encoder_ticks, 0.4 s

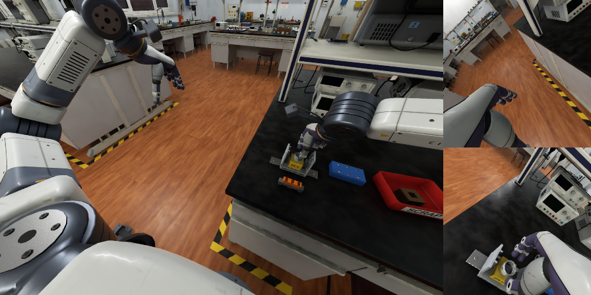R joints 118 28 -114 109 -105 65 -93, 553 -54 92, -4 4 -100, 100 0 -4, 37, tips 15 21 124, 24 73 125, 6 73 126, -10 40 64, -21 39 58. L joints 81 77 -41 113 83 -98 31, 467 392 242, 0 0 -100, -100 0 0, 96, tips 15 12 123, 21 -106 124, 4 -106 125, -13 -107 122, -28 -104 102. Torso joints 533. Base. Camera 124 36 448, 64 32 -70, 44 -90 0
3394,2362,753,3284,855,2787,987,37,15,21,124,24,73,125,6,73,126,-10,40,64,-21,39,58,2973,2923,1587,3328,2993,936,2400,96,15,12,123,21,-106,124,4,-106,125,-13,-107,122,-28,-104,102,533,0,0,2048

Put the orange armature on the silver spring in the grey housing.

3429,2372,757,3414,824,2841,1094,30,15,26,124,24,70,125,6,70,125,-10,40,65,-21,39,60,2971,2923,1587,3329,2992,938,2400,96,15,12,123,21,-106,124,4,-106,125,-13,-107,122,-28,-104,102,534,0,0,2048
